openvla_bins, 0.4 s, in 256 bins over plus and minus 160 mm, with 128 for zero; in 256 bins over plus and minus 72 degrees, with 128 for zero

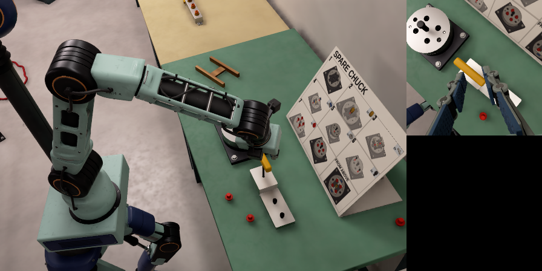R 170 46 1045, 26 28 93, 93 17 -31, 32. Base. Camera 1015, -12 -66 -75

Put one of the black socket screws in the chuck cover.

143 176 123 105 121 130 59 128 128 128
